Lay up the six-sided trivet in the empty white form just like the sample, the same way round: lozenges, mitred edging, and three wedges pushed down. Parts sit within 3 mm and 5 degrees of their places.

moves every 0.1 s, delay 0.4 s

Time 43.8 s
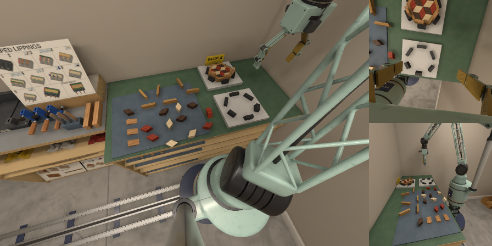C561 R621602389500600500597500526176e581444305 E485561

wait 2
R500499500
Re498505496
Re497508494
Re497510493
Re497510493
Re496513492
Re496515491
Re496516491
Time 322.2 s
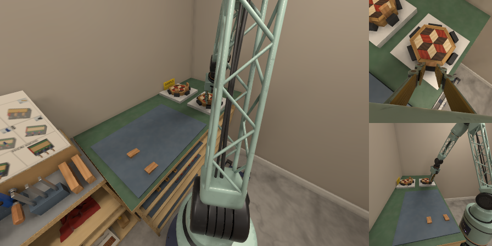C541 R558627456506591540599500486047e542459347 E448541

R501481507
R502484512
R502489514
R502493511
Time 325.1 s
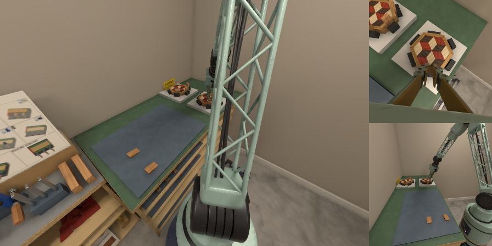C541 R559620462506591541599500486013e542458345 E448541

R507499525494517507500
R511500523494517507538
R513501522494517506500
R514501521494517505500
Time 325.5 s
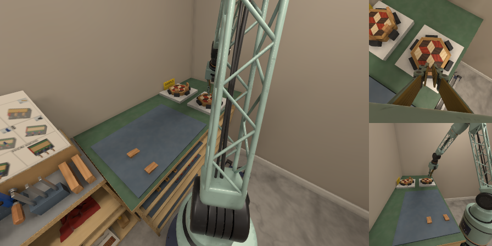C541 R559613467505593535596505472013e542460349 E448541

R516502520495517505500
R517504519495517505500
R516508517494517504500
R514512517494517503500
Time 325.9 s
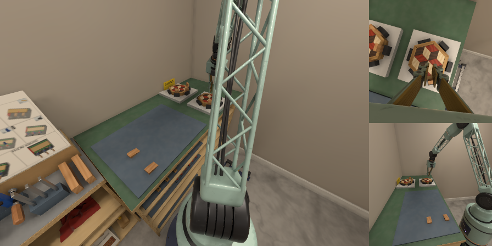C541 R564613477504597524584510447018e546468361 E448541

R511517514494517502500
R508521511494517502500
R504523507495516501500
R502521504496514501500
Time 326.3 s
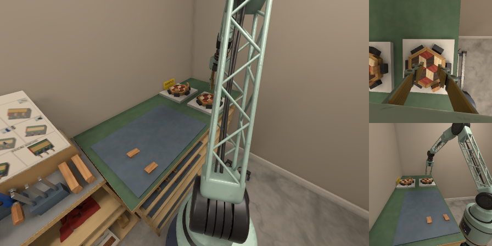C541 R571615485501599513567509426051e551477374 E448541

R500515501497510501500
R501509500498506500500
R500504500499503500500
hold
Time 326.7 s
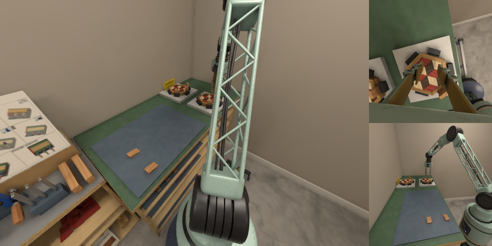C541 R574624489500600503545502411051e553487385 E448541

hold
hold
hold
R500504501
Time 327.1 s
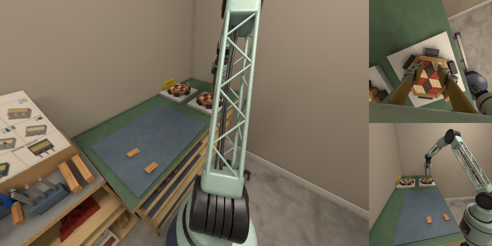C541 R574628490500600500537500407051e554489387 E448541

R500508501
R499510502
R500508501501500499500
R502505501
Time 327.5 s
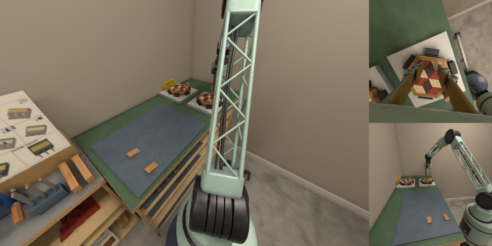C541 R574628490500600500538500407051e554489387 E448541

R503501500
R504502500
R504502499
hold
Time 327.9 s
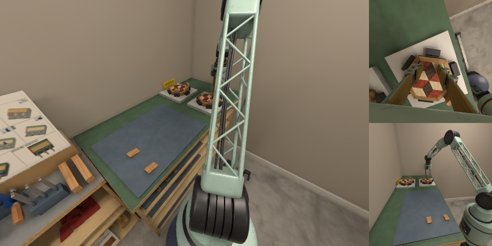C541 R574632490501600500538500407051e554490388 E448541

hold
hold
R501499500
R501495500
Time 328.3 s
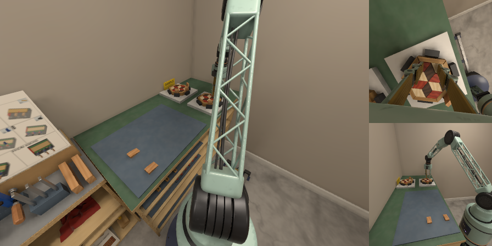C541 R575632490500600500537500407051e554491388 E448541

R501490500
R499486500500499500500
R491484499501495499500
R480485496502490498500
R469490494502486497500
R464496492502483496500
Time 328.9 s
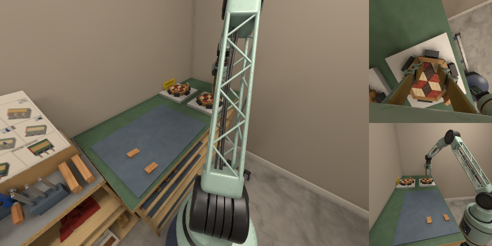C541 R575629490501600500538500407051e554489387 E448541

R461498491502482496500
R462498489502482496500
R462499488502482496500
R462499488502482496500
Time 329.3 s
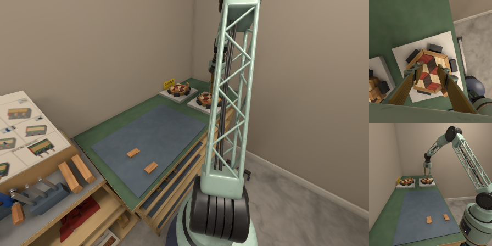C541 R565623488503600504553501415051e546483381 E448541

R462499486501483496500
R463500485501483496500
R464500484501482496500
R465499483501482495500
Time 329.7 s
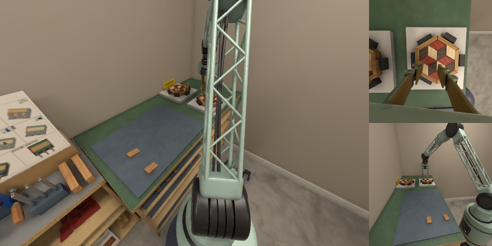C541 R548623483509599509575500433051e535476374 E448541

R465499481500483495500
R465500480500483495500
R467500479500483495500
R467500477499483494500
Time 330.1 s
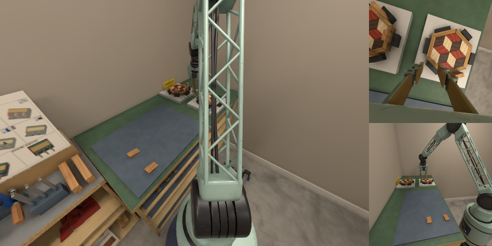C541 R532623476513598515590495456051e525471367 E448541

R469499475499483494500
R470500475499483494500
R471500473498483494500
R471500472498483493500
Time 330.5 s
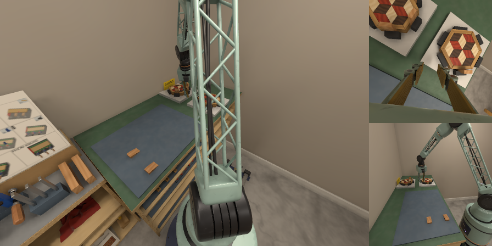C541 R515623465518596521598485485051e516466359 E448541

R473500470498483493500
R475500470498484493500
R476500469498484493500
R477501468497484492500
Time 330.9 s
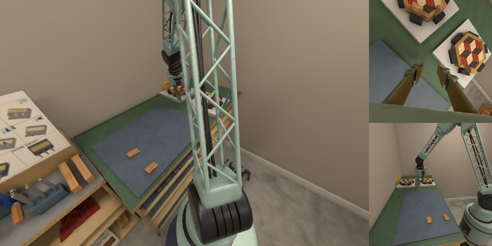C541 R504623455522594525597475508051e508462350 E448541

R478500466497484492500
R479500466497484492500
R481500465497484491500
R482501465496485491500
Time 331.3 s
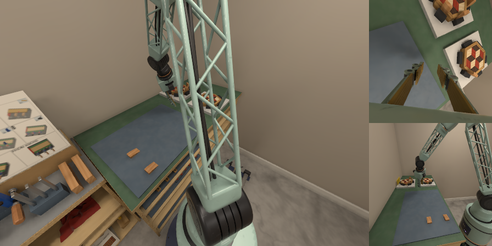C541 R493623442526591531587464532051e502459340 E448541

R483501464496485491500
R485501464496485491500
R486500463496485491500
R486500463495485490500
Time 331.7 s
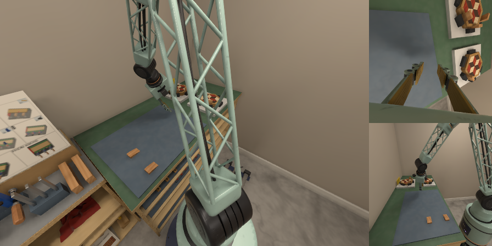C541 R484623426531588536570453554051e496456331 E448541

R487500463495486490500
R488501462495486490500
R490501462495486489500
R490501462495487489500
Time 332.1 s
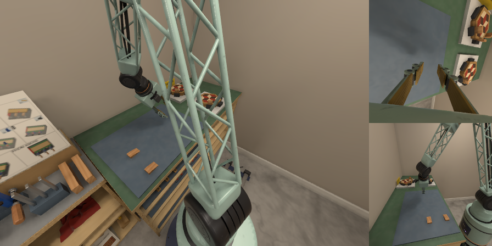C541 R477622410534585541548447570051e491454322 E448541

R490501462494487489500
R491500461494487489500
R492501461494487488500
R493501461493487488500
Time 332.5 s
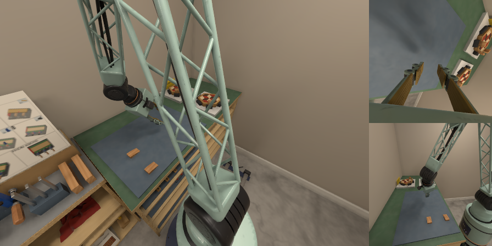C541 R472623393538580546521444580051e485453313 E448541

R492501461493488488500
R494501460493488488500
R494501461493488488500
R494501461493489487500
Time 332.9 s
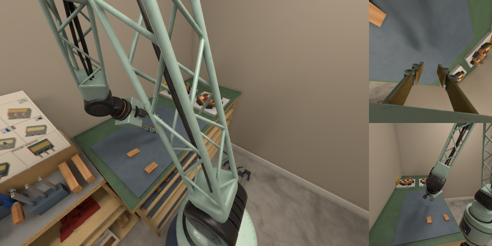C541 R468622375542576550493448585051e479453304 E448541

R494502460493489487500
R495503460493489487500
R496503460493490487500
R495505461492490486500
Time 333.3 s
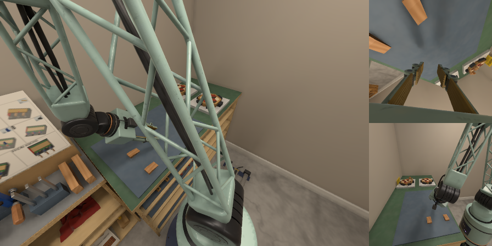C541 R465622358544571554466458584051e472454294 E448541

R496507461492491486500
R496510463492491486500
R496515467492492487500
R497519474493493488500
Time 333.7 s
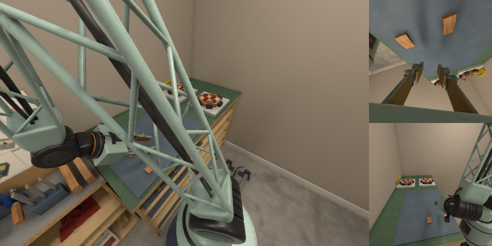C541 R463623340547566558443472577051e463457283 E448541

R499517484494496491500
R500513493496499495500
R500507499497500498500
hold
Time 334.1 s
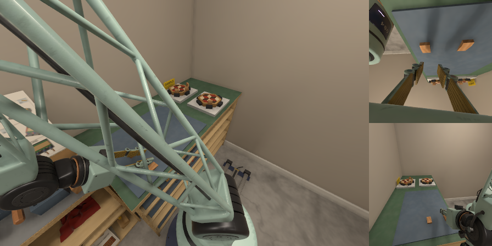C541 R461628325550561561427492568051e449464272 E448541

hold
hold
R500500499
hold
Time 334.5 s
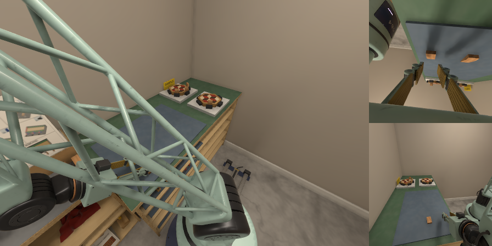C541 R461633322553559561424500565051e444467271 E448541

hold
hold
B500497500
B500486500
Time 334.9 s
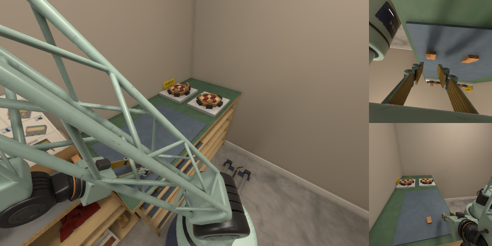C541 R461632322553560560425500566051e444467272 E448541

B500475500
B500472500
B500482500
R500500500
R499500499500500500500
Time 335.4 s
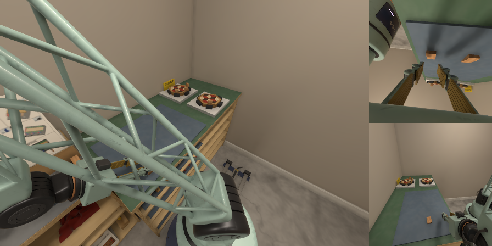C541 R461632322553560561425500566051e445467273 E448541

hold
hold
hold
hold
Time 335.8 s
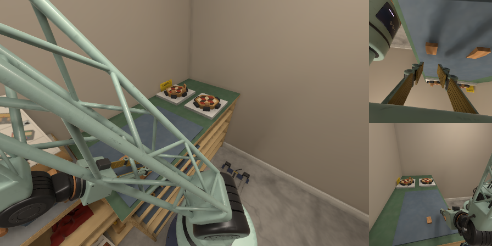C541 R461633322553560560425500566051e444467272 E448541

R498499496500499500500
R495498492500498500500
R492499485500496500500
R489500482500495500500
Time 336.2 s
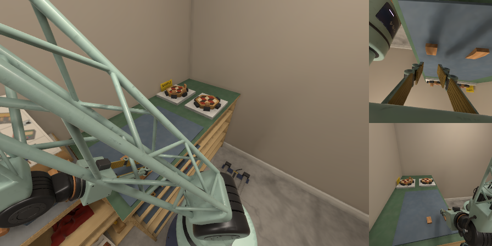C541 R461633322553560560425500566051e444467272 E448541

R491501484500496500500
R494502490499497500500
R497501495
hold
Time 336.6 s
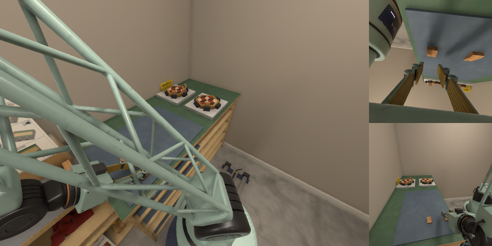C541 R457632315548560564420500561051e445467266 E448541

R500500501
hold
hold
hold
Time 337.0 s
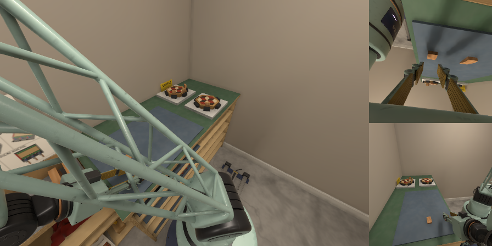C541 R456632313547560565419500559051e445467262 E448541

R500504501
R500509502501500500500
R500515502
R500517500
R500516500
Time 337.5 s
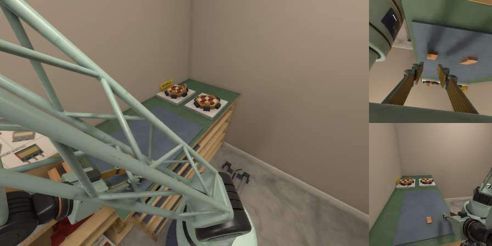C541 R456633314547561564419500559051e444467263 E448541

R500513500
R499508500
R500504499
hold
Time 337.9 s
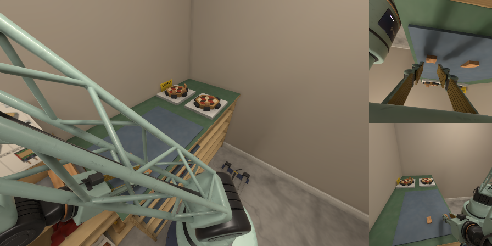C541 R456640314548559565419500559051e436473262 E448541

R500501500
hold
R500500500500501500476
hold
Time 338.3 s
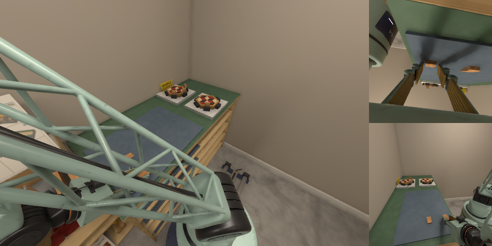C541 R456642314547560565419500559051e433475261 E448541

hold
hold
hold
hold
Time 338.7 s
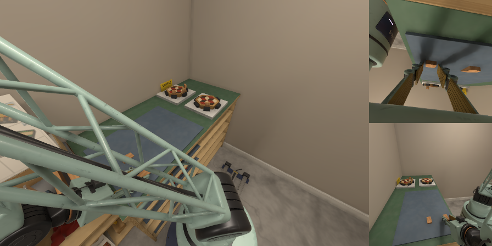C541 R456642314548560564420500560047e433475262 E448541

hold
hold
hold
hold
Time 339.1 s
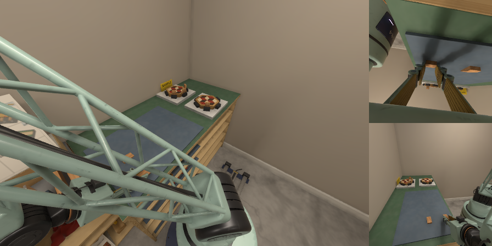C541 R456642314548560564420500560035e433475262 E448541

R500496500
R500491500
R500485500
R500482500
R500484500
R500489500
R500495500
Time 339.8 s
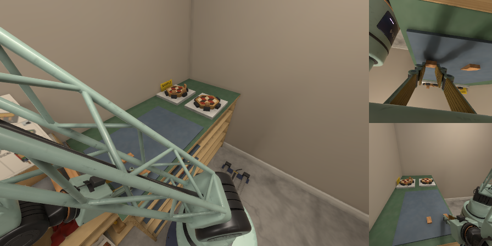C541 R456638314547560564420500560035e438472262 E448541

hold
hold
hold
B500501500
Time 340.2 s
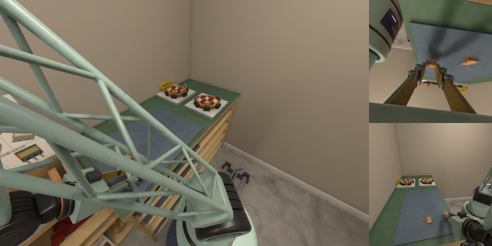C541 R456633314548560564420500560035e444468263 E448541

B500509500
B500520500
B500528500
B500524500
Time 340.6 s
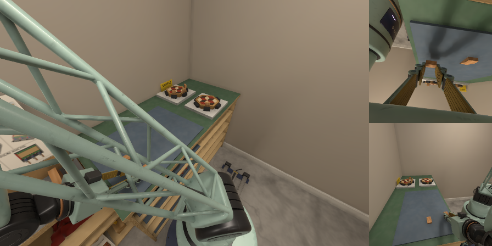C541 R456634314548560564420500560035e443468263 E448541

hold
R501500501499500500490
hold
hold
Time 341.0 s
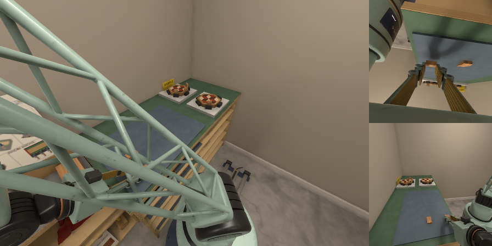C541 R456633314548560565420500560035e443468263 E448541

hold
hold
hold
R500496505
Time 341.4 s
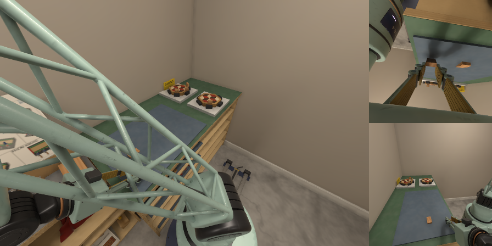C541 R456634314548560564420500560034e443468263 E448541

R500491511
R500488521
R501486530
R505485540
R508485546502499501500
R510487548501499503500
